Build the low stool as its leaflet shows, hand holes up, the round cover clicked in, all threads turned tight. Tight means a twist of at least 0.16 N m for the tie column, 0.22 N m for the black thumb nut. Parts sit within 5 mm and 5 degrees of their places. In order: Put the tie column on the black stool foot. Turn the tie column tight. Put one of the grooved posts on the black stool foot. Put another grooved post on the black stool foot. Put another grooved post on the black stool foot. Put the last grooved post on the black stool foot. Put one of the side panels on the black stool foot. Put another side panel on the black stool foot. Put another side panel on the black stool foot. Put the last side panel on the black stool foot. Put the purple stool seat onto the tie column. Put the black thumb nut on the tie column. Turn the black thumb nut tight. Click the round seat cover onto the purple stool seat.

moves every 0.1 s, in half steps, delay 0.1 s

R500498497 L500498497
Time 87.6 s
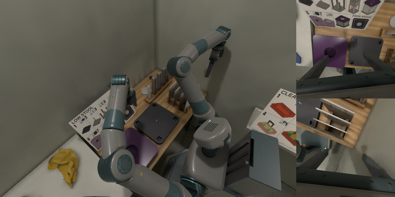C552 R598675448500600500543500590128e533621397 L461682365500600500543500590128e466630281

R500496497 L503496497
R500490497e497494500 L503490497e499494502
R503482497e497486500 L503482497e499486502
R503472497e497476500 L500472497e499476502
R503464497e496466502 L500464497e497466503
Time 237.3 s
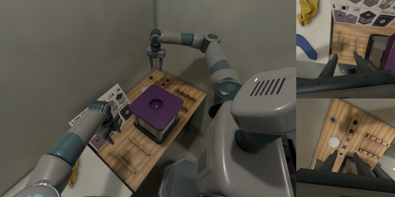C552 R499685468500600500593499463060e581626457 L444684328500600499537500593060e439594244

hold
hold
hold
hold
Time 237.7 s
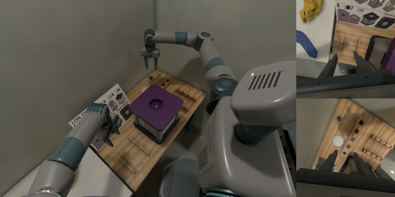C552 R495684468501600500594499466060e579625459 L444683326500600500534500594060e440593244

hold
hold
R500502497 L500504497
R501512494e494518499 L501514494e498520501
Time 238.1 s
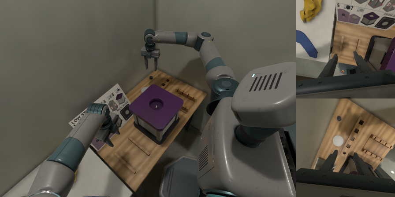C552 R495685468500600500594500466060e579626459 L444683327500600500534500594060e440593244

R501526494e494534499 L501530494e500534503
R502544496e494548499 L502546496e500550503
R502558499e494556499 L502558499e499560506
R502564499e496560501 L502564499e498566504
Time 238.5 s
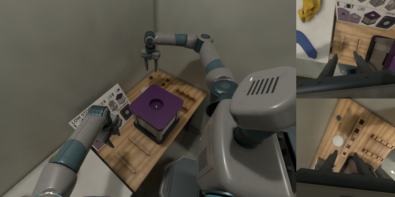C552 R495690468500600500594500466060e579632459 L444689326500600500534500594060e440600244

R502564499e494562499 L502564499e498566504
R502558496e494560499 L503560497e498564504
R502552496e494556499 L502552496e500558503
R500552497e494558499 L503554497e500560503
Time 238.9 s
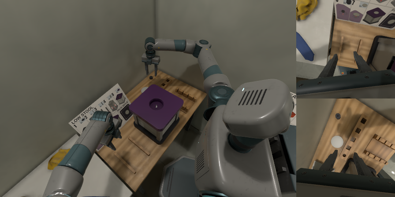C552 R495699468501600500594499466060e579639459 L444698326500600500534500594060e440608244

R502552499e494560499 L500554497e500560503
R502554499e494560499 L502556499e500560503
R500554497e494558499 L502556499e498560504
R500550497e494552499 L502550499e498556504
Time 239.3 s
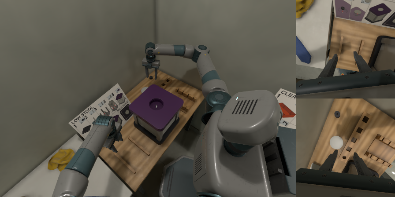C552 R495710468500600500594500466060e579651459 L444709326500600500534500594060e440619244

R502544496e494548499 L500544497e500550503
R503544497e494550499 L500546497e500550503
R503544497e494550499 L502546496e500552503
R502544499e494552499 L503546497e500552503
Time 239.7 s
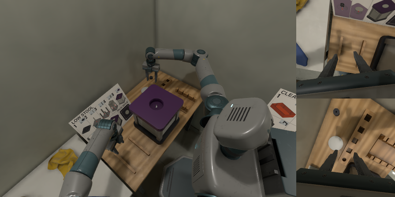C552 R495718468500600500594500466060e579659459 L444717326500600500534500594060e440627244

R500540497e493550501 L502540499e501548502
R500528497e493542501 L502528499e503538503
hold
hold
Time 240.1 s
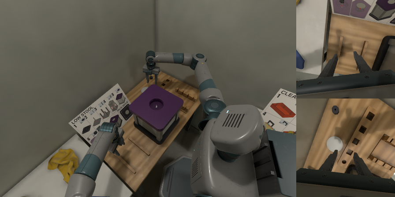C552 R495724468500600500594500466060e579664459 L444723326500600500534500594060e440633244

L502500496
hold
hold
hold
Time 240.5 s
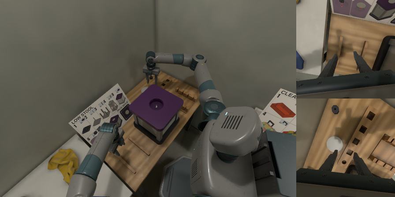C552 R495724468500600500594500466060e579666459 L444723326500600500534500594060e440633244

R502474499
R502446499
R500404497
R500374497
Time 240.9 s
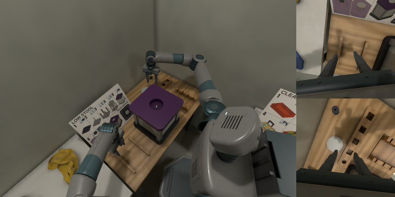C552 R495720468500600500594500466060e579664459 L444724326500600500534500594060e440633244

R502354496
R501348502500496500500
R501366533500478500500e456462497
R501396571500458500500e453450496
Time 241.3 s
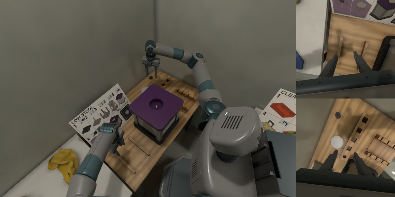C552 R495700468500600500594500466060e575661459 L444724326500600500534500594060e440633244

R501438610499436498500e459446494
R499470632500424500500e454450494
R499494645503418500500e451456491
R500508646503416500500e436462487
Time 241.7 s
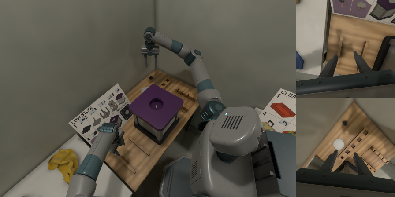C552 R494687483500600498600500495060e568653458 L444723326500600500534500594060e440633244

R501534641504418502500e429470488
R500564631506424501500e425486486
R503600606506440501500
R503628574506458501500
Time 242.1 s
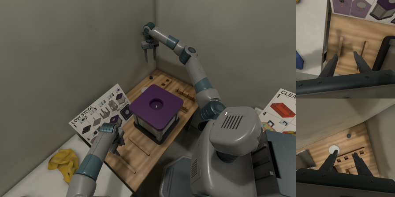C552 R493691506500600498592501540060e558648456 L444723326500600500534500594060e440633244

R504648543
R504658520
R505660506
R503654500503498500500
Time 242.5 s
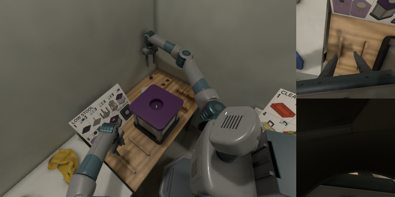C552 R493717516500600499583500556060e555658456 L444724326500600500534500594060e440633244

R503634497
R503608497
R503572497
hold
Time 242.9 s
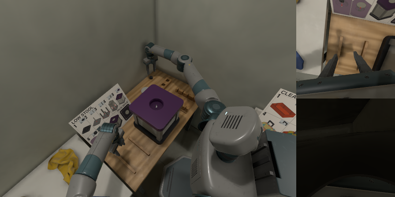C552 R493737516501600500582499557060e555665457 L444724326500600500534500594060e440633244

hold
hold
hold
hold
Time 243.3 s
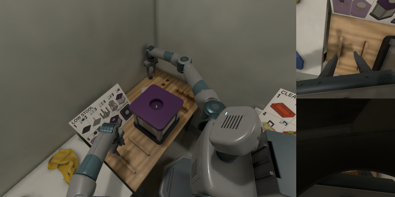C552 R494742516500600500582500557060e555667457 L444724326500600500534500594060e440633244

hold
hold
R500496497
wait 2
R501520494
R501544494500498500500
R501566494500496500500
R501570494500494500500
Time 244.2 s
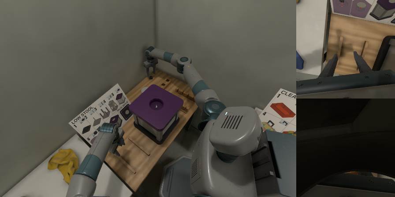C552 R493745515500600500582500557060e555668456 L444724326500600500534500594060e440633244

R499550496
hold
hold
hold
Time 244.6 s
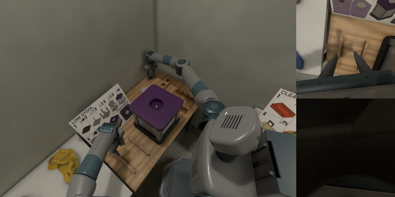C552 R493754515500600500581500559060e553672456 L444724326500600500534500594060e440633244

hold
R503498497501500502460
R503498497501500502460
R503496497500500500460
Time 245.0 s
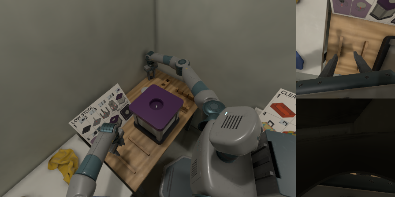C552 R493755515500600500581500559037e553672456 L444724326500600500534500594060e440633244

R500496497500500500490
R499482496500500500490
R500460497500500500490
R502436496
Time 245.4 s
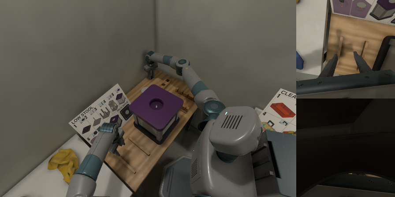C552 R493753515500600500581500559032e554671456 L444724326500600500534500594060e440633244

R502424496
R502432496
R502456496
hold
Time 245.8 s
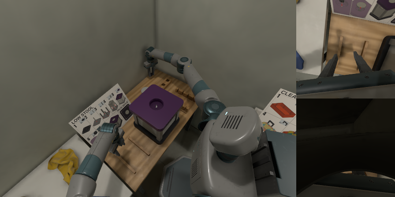C552 R493742515500600500581500559032e556667457 L444724326500600500534500594060e440633244

hold
hold
R502470499
R502442496
R502402496
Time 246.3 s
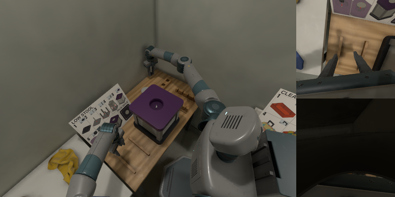C552 R493741515500600500581500559032e555667457 L444724326500600500534500594060e440633244

R502372496
R502350496
R501340494
R503336487502496499500
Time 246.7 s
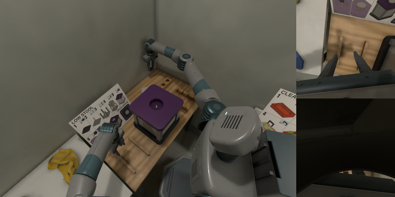C552 R493720515500600500581500559032e556658457 L444724326500600500534500594060e440633244

R503340475502492499500
R508354442502480499500
R508376408499468498500
R513414376499458498500
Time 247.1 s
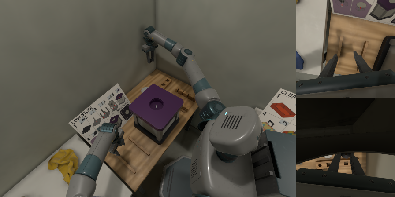C552 R493698512500600501578500562032e556650456 L444724326500600500534500594060e440633244

R514448358497450500500
R515476344497444500500e573512508
R516490335497442500500
R517496330496440498500
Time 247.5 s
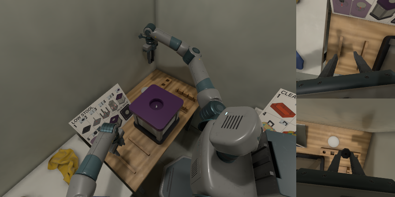C552 R495686492500600502560499580032e568650458 L444724326500600500534500594060e440634244

R515498328496440498500
R515500328496440498500
R517502330496440498500
R517500330496440498500
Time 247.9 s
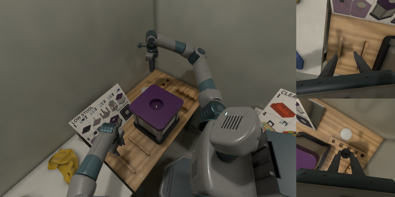C552 R497686465500600502530498595032e576652458 L444724326500600500534500594060e440634244

R515500328496438498500e489490499
R515500328496438498500
R515500328496438498500
R515500328496440498500
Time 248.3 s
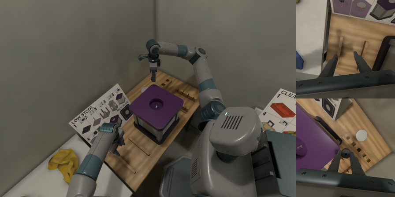C552 R500686435500600502492498600032e574651458 L444724326500600500534500594060e440634244

R515500328496440498500
R515500331496440498500e426472491
R515500334496442498500e416464485
R514510358496450498500e423468485
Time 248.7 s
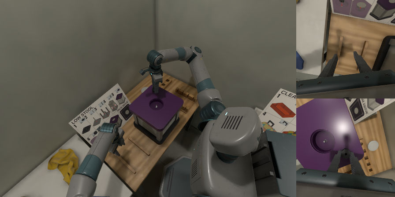C552 R501686411499600502464498593032e566648457 L444724326500600500534500594060e440634244

R512520390496462498500
R509522431496476498500
R505514462
hold
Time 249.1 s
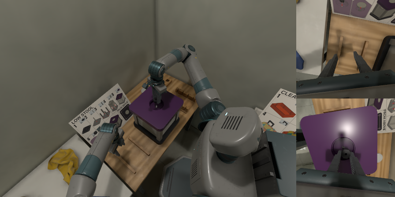C552 R503688392500600501443499582032e555643455 L444724326500600500534500594060e440633244

hold
hold
hold
hold
hold
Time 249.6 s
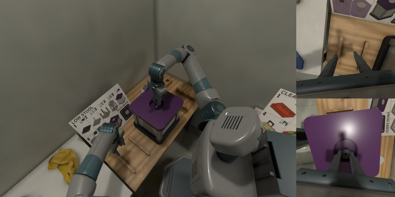C552 R503689391500600500441500581032e555643455 L444724326500600500534500594060e440633244

R503500497
hold
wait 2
R500514497
R500530497
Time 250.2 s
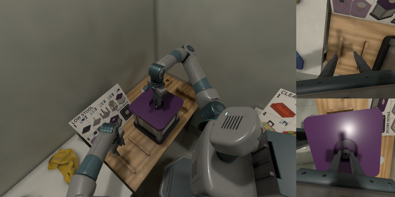C552 R503690391500600500441500581032e555644455 L444724326500600500534500594060e440633244

R503534497
R503528497
R503520497
R502518496
